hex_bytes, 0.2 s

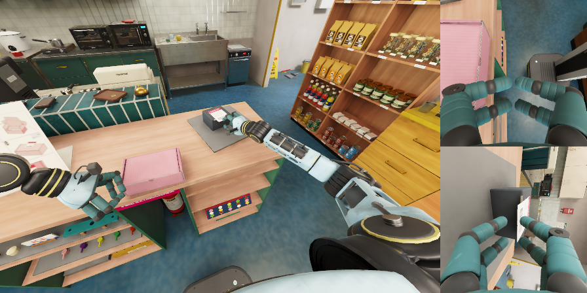R 41 436 610, -51 34 78, -19 -94 29, 18, tips 19 -17 131, 19 17 131, -19 16 131, -19 -16 131. L -278 403 194, 55 82 17, 30 0 -95, 2, tips 19 9 109, 19 -9 109, -19 -10 109, -19 9 109. Base. Head -20 45. Camera 1386, 0 71 71, 100 0 0

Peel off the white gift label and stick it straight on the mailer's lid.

7FD8498C7800800800EE38008367FF8007AF7F28007C47FE8008447FF800800800800800800FA0800800800800800800800800800800800800800800800800800
